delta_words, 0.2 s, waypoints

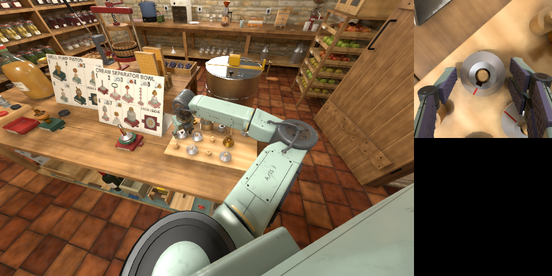R -128 518 501, -19 94 27, 82 0 58, 67. Base. Head -22 48. Camera 556, 0 74 67, 100 0 0

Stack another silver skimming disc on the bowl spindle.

R right 0 close 16 B500500500 E501500
